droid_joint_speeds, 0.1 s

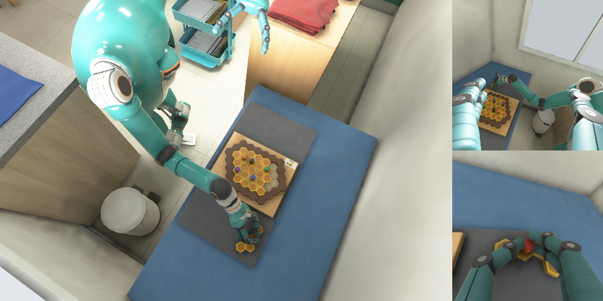R joints 38 18 34 94 -8 -67 78, 582 -564 47, 62 -50 -61, -36 -87 34, 7, tips 0 -13 145, 12 10 145, -12 14 147. L joints 93 47 -32 101 -57 59 -105, 425 -72 460, -16 -94 -29, -98 11 19, 126, tips 0 75 145, 12 -74 147, -12 -74 147. Torso joints 439. Base. Camera 491 -636 1017, -7 36 -93, 98 19 0

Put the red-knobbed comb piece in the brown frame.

[0.01, 0.01, 0.00, 0.02, 0.00, -0.03, -0.01, 1.00, 0.000, 0.011, -0.005, 0.000, 0.000, 0.000, 0.000, -0.010, -0.004, 0.00, 0.00, 0.00, 0.00, 0.00, 0.00, 0.00, 0.00, 0.000, 0.000, 0.000, 0.000, 0.000, 0.000, 0.000, 0.000, 0.000, 0.000, 0.000, 0.000, 0.00]
